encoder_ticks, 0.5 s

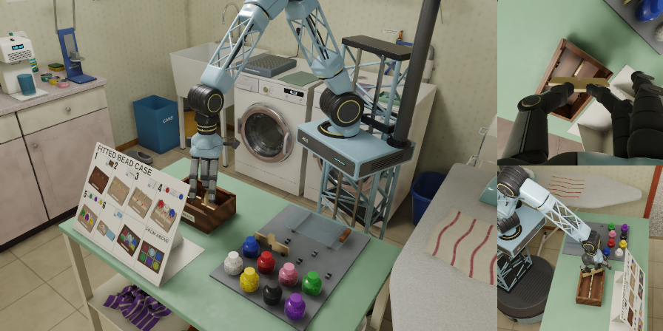R joints 18 25 26 113 -13 43 -38, 651 41 973, 3 4 -100, 61 79 4, 19, tips 0 -22 175, 30 98 176, 0 20 178, -30 98 176. Torso joints 469. Camera 1099 1036 1670, -45 -74 -51, -86 51 1
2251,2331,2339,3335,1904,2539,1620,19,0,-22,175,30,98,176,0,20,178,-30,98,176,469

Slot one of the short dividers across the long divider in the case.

2283,2358,2286,3288,1916,2548,1660,5,0,-17,174,30,98,176,0,10,175,-30,98,176,469
